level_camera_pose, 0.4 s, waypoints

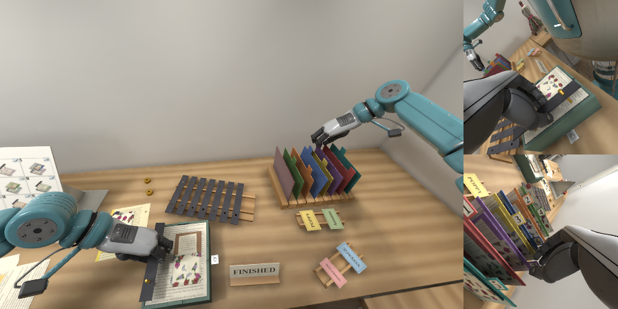R 330 385 464, -3 94 34, -99 2 -14, 13, tips 15 33 125, 21 61 125, 4 61 125. L -187 450 114, 6 100 -3, -99 5 -11, 20, tips 15 -29 125, 21 -63 126, 4 -64 125. Base. Head -7 44. Camera 551, 0 69 72, 100 0 0
R583596366497594534401502486013t500500500i500500500m500500500 L453612278506600497401505489020t500500500i500500500m500500500 B500500500 E500500

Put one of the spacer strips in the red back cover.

R583598367498594534401502486013 L453618279506600497401505489005t501495499i501503499m500502500
